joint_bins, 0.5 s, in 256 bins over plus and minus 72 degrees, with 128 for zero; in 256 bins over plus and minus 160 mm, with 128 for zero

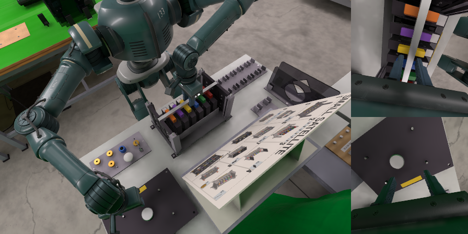R joints 88 53 -91 71 -90 88 -146, 544 -387 112, 0 0 -100, -27 -96 0, 62. L joints 117 12 -109 108 -68 70 -3, 359 -8 170, 0 0 -100, -100 0 0, 27. Torso joints 364. Base. Camera 731 -255 763, -49 23 -84, 57 81 -11

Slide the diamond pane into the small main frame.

128 128 128 128 128 128 128 145 132 131 132 127 133 134 127 64 128 128 128 128
